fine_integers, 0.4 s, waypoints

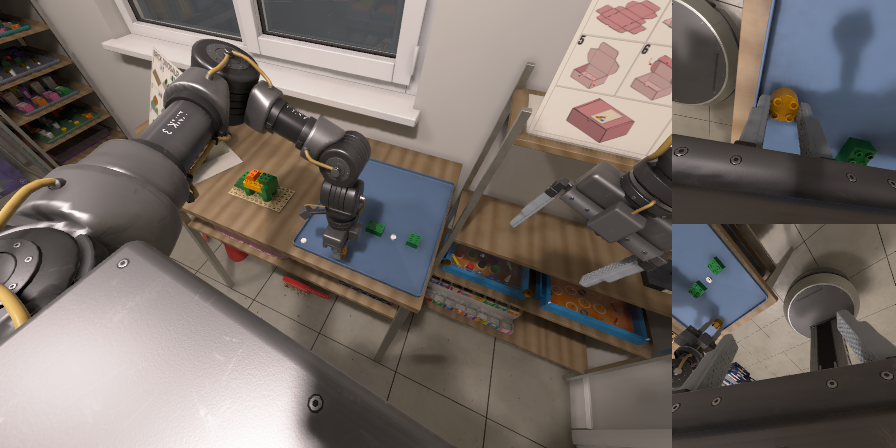R 468 -131 286, -5 21 -98, -32 -93 -18, 110. L 447 219 30, 0 0 -100, 99 11 0, 30. Camera 115 38 626, 53 31 -79, 51 -86 0
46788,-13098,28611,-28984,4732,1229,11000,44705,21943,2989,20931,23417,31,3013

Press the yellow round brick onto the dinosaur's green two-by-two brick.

46786,-13086,28609,-28985,4728,1228,11000,44681,22047,4918,20929,23419,39,0
